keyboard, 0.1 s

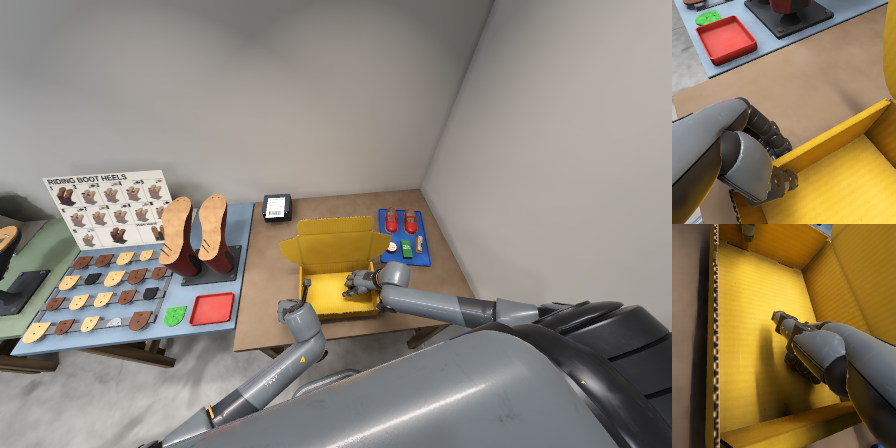R 101 798 310, 13 99 -7, -83 14 55, 0, tips 67 95 80, 27 81 105, 6 83 109, -16 79 106. L -123 770 262, 31 85 42, 95 -31 -8, 7, tips 15 -32 123, 24 -55 124, 6 -56 123, -13 -54 121. Base. Head -17 52. Camera 805, 0 78 62, 100 0 0

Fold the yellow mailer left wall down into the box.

L> d1 j3 x6
